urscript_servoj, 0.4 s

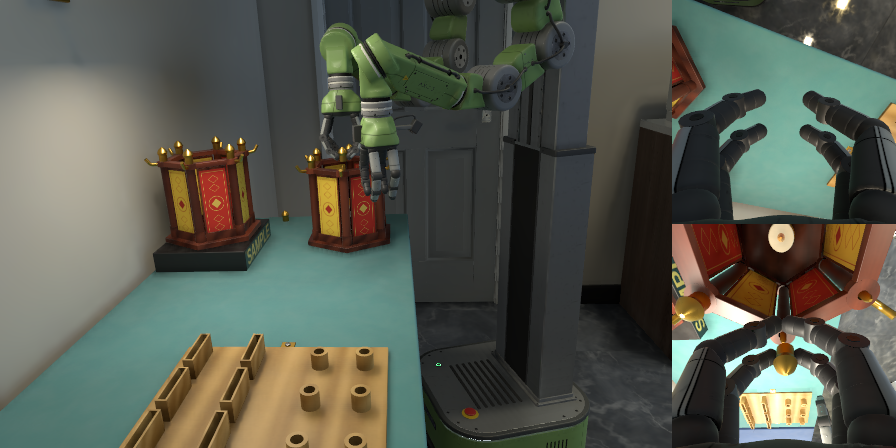R joints -35 9 43 69 122 152 -9, 469 102 233, 4 13 -99, -96 29 0, 0, tips 18 -8 143, 18 6 142, -18 15 146, -18 -13 145. L joints 19 -26 77 60 123 144 15, 438 322 193, 0 0 -100, -2 100 0, 32, tips 18 24 146, 18 -24 146, -18 -25 147, -18 24 147. Torso joints 821. Base. Camera 681 1294 455, -14 -94 -31, -98 17 -6
servoj([-0.6162, 0.1514, 0.7564, 1.1986, 2.1216, 2.6502, -0.1590]) # right
rq_move(255) # right
set_thumb([0.018, -0.008, 0.143]) # right
set_index([0.018, 0.006, 0.142]) # right
set_middle([-0.018, 0.015, 0.146]) # right
set_ring([-0.018, -0.013, 0.145]) # right
servoj([0.3366, -0.4555, 1.3460, 1.0437, 2.1530, 2.5106, 0.2665]) # left
rq_move(190) # left
set_thumb([0.018, 0.024, 0.146]) # left
set_index([0.018, -0.024, 0.146]) # left
set_middle([-0.018, -0.025, 0.147]) # left
set_ring([-0.018, 0.024, 0.147]) # left
set_torso([0.821])
set_base([0.000, 0.000, 0.0000])

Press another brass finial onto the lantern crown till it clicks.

servoj([-0.6138, 0.1598, 0.6990, 1.2261, 2.1670, 2.5939, -0.1168]) # right
rq_move(237) # right
set_thumb([0.018, -0.014, 0.145]) # right
set_index([0.018, 0.013, 0.145]) # right
set_middle([-0.018, 0.012, 0.145]) # right
set_ring([-0.018, -0.011, 0.144]) # right
set_index([0.018, -0.024, 0.147]) # left
set_base([0.000, 0.000, -0.0001])
